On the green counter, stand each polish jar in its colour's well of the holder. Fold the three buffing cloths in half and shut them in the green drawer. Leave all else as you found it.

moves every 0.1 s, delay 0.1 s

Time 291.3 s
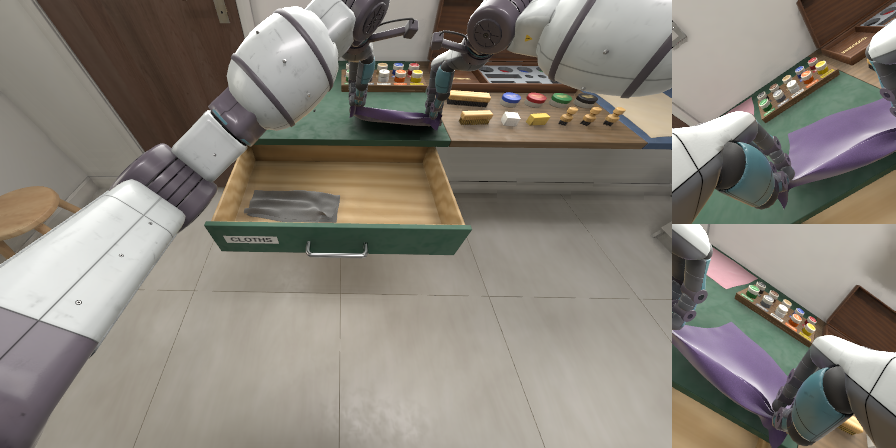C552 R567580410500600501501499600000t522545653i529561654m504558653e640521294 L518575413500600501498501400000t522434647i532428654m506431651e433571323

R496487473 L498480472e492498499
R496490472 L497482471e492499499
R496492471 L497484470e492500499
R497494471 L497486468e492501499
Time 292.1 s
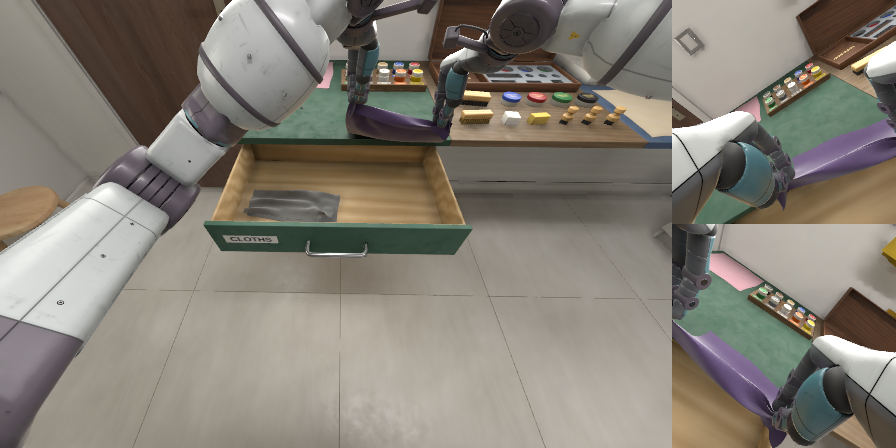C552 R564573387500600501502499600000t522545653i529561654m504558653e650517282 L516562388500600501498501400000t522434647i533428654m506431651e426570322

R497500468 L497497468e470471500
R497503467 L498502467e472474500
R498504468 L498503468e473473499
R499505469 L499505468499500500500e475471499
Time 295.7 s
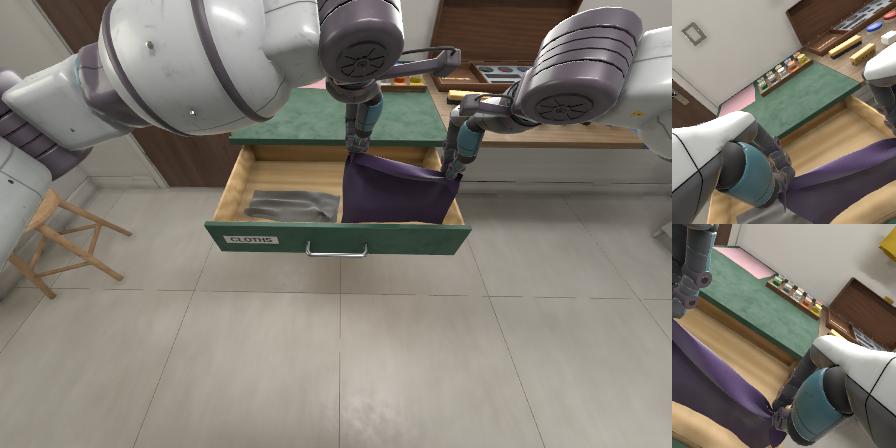C552 R562580352500600501501500600000t522545653i529561654m504558653e662521264 L514569353500600500499500400000t522434647i533428654m506431651e401542320

hold
R500503501 L500502501
R500506502 L500505502
R500510503 L500508503
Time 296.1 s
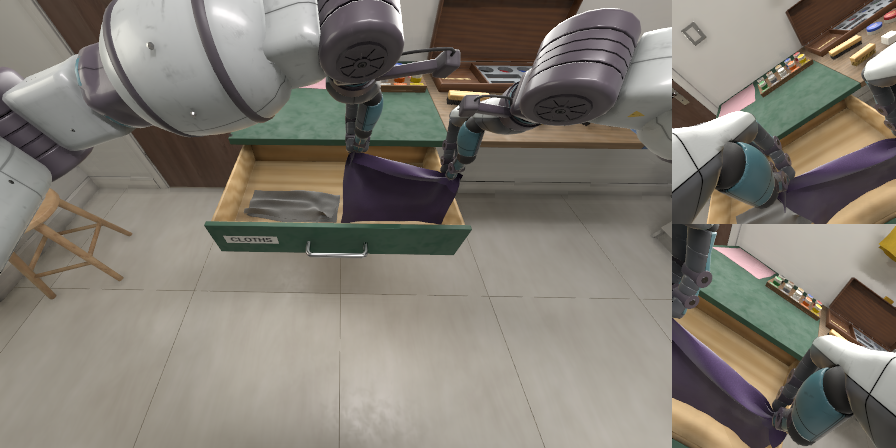C552 R562581352500600501501499600000t522545653i529561654m504558653e662521264 L514569353500600500499500400000t522434647i533428654m506431651e401542320

R500512503 L500510503
R500515504 L500513504
R499517506 L500515506
R499520508 L501517508
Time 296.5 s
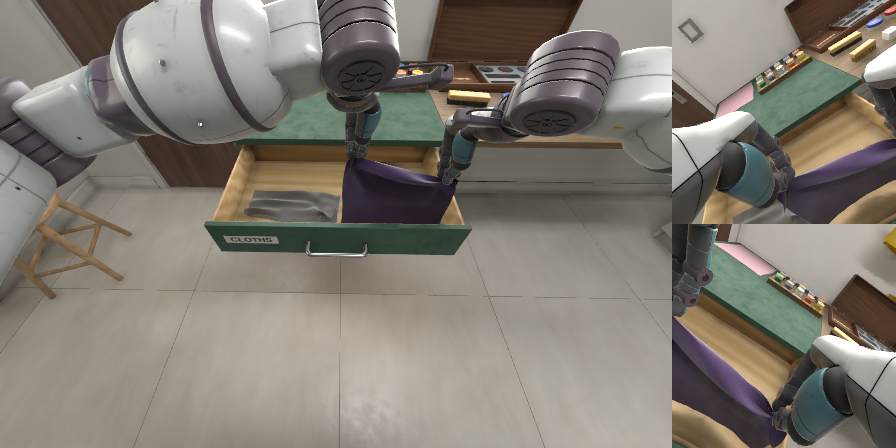C552 R562586354500600500501500600000t522545653i529561654m504558653e661522266 L514574355500600500499500400000t522434647i533428654m506431651e401544320

R500521511 L501518510e499506499
R500521513 L501519513
R500520514 L500518515
R501518516 L500518515
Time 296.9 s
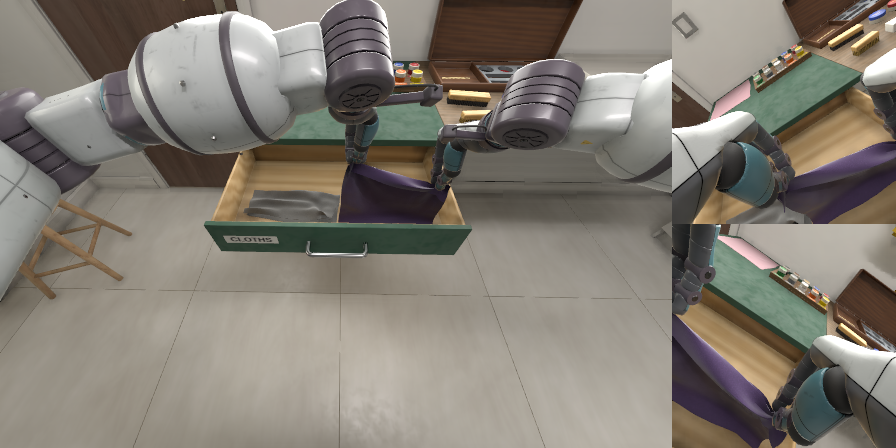C552 R562594358500600500501500600000t522545653i529561654m504558653e660525269 L515581359500600500499500400000t522434647i533428654m506431651e400547319

R501518516 L500517516
R501517517 L500517517
R501517517 L500517518
R501516518 L501516518
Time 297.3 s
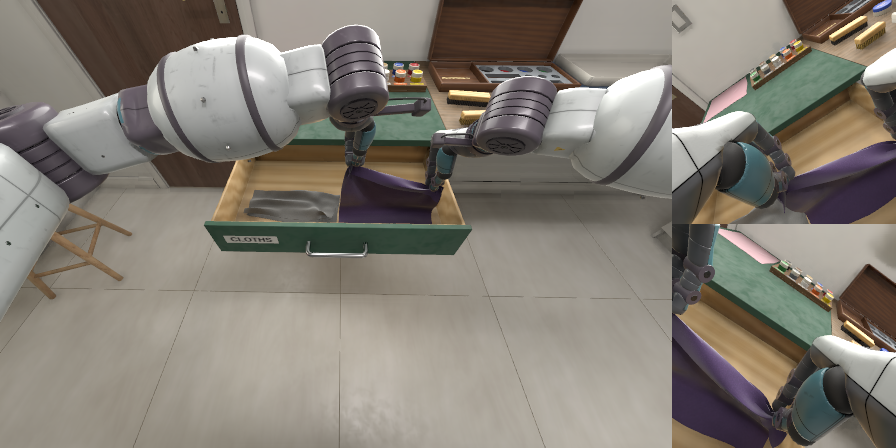C552 R562601365500600500501500600000t522545653i529561654m504558653e658528272 L515588366500600500499500400000t522434647i533428654m506431651e401551319

R500516518 L501516517e502504500
R501517517 L501516517
R501516517 L500516518
R501516518e492504511 L500517517
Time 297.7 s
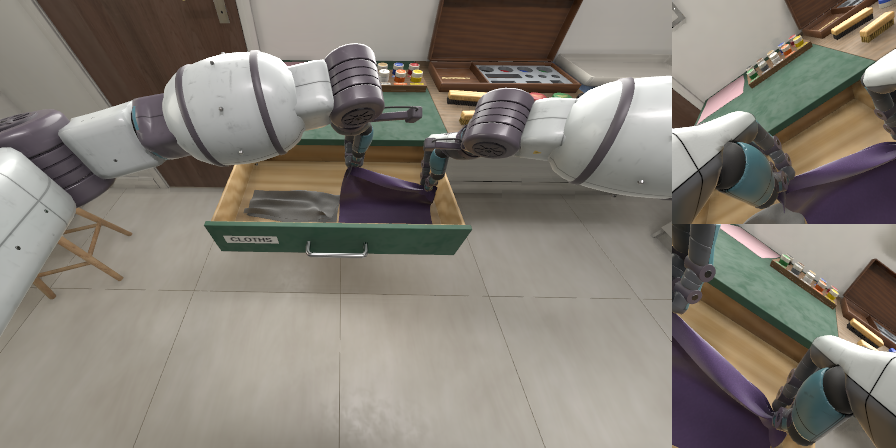C552 R562608372499600500501500600000t521545653i529561654m504558653e655531277 L515594373500600500498500400000t522434647i533428654m506431651e402553319

R500516518e491504512 L500517518
R500516518e492504511 L500516518
R501516517 L500515517
R502514515 L500514515
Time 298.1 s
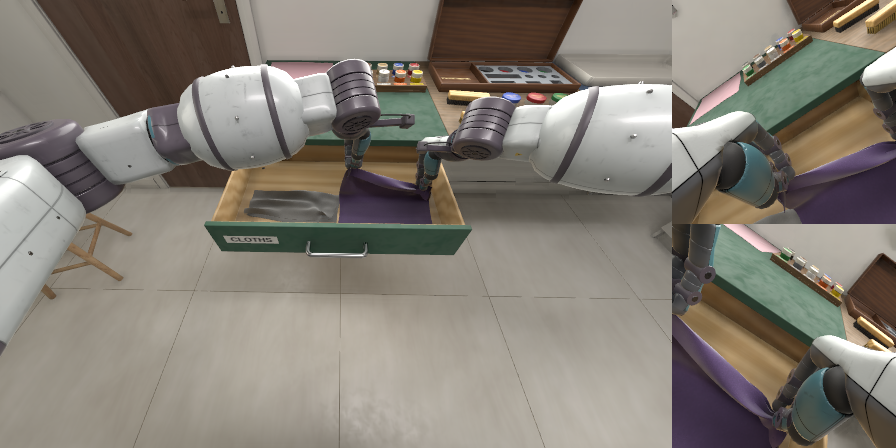C552 R562615379499600500501500600000t521545653i529561654m504558653e652533281 L515601380500600500498500400000t522434647i533428654m506431651e403556319

R501512513 L501513514
R500511511 L501511512
R500509510 L500509510
R500507508 L500507507
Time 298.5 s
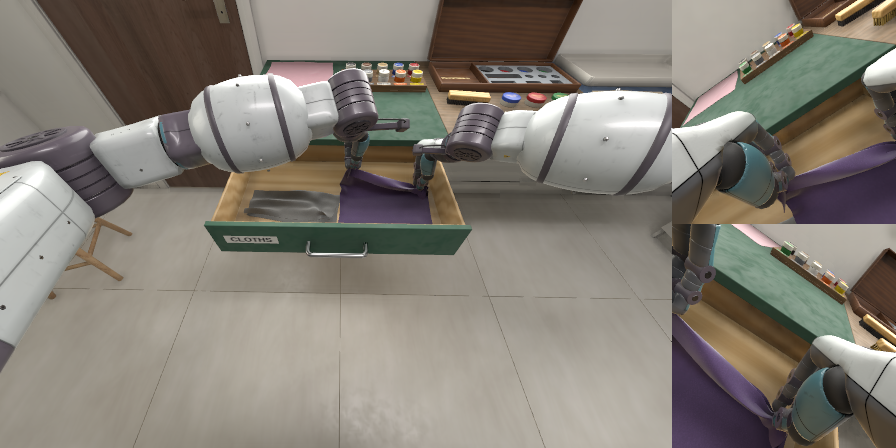C552 R563619384499600500501500600000t521545653i529561654m504558653e649535285 L515606386500600500499500400000t522434647i533428654m506431651e405559319

R500505506 L500505505
hold
hold
L500500500
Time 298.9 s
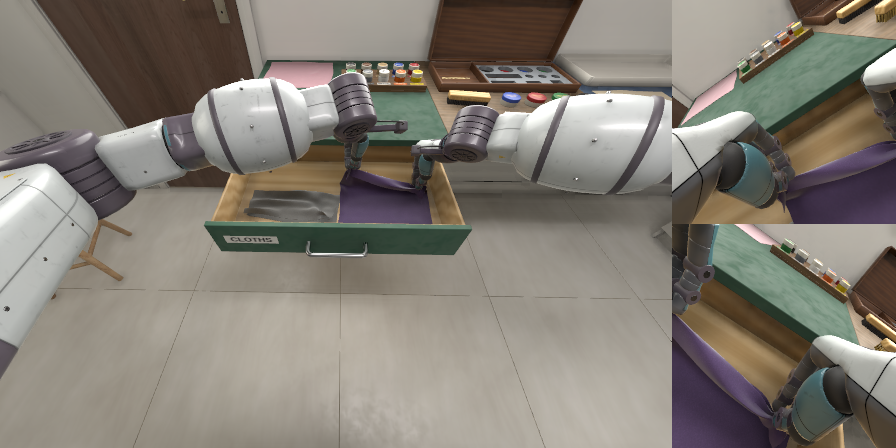C552 R563621386499600500501500600000t521545653i529561654m504558653e648536286 L515608387500600500498500400000t522434647i533428654m506431651e406560319

hold
hold
R500500499 L500501497
R500500498 L500502493e497499499
R500501496 L500503489e496499499
